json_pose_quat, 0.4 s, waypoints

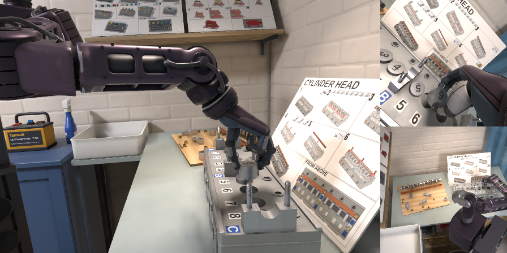R 198 -601 125, 0 0 -100, 71 -70 0, 28, tips 13 18 104, 21 59 105, 6 59 105, -8 36 48, -18 35 43. Base. Camera -203 -811 294, 74 64 -21, 65 -76 -5
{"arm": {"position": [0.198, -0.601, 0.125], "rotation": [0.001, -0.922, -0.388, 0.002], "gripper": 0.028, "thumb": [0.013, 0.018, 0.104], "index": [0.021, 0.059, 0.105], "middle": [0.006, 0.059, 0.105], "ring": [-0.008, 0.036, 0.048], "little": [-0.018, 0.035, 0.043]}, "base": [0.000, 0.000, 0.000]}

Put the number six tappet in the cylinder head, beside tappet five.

{"arm": {"position": [0.198, -0.601, 0.104], "rotation": [0.001, -0.922, -0.387, 0.002], "gripper": 0.014, "thumb": [0.014, 0.033, 0.101], "index": [0.020, 0.052, 0.103], "middle": [0.005, 0.050, 0.102], "ring": [-0.008, 0.035, 0.048]}}
